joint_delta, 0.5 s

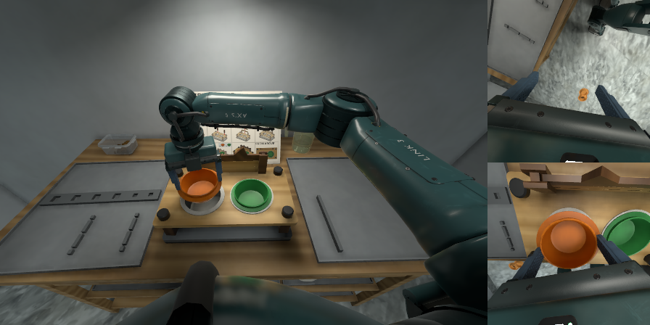R joints 90 7 -89 83 -90 92 71, 454 36 174, 0 0 -100, 8 -100 0, 100. L joints 108 104 -79 132 106 -113 131, 239 411 277, 1 0 -100, -98 -18 -1, 110. Torso joints 397. Base. Head -12 42. Camera 111 -17 532, 73 -15 -67, -20 -98 0

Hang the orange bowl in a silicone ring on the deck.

R490501490506486488505491 B500500500
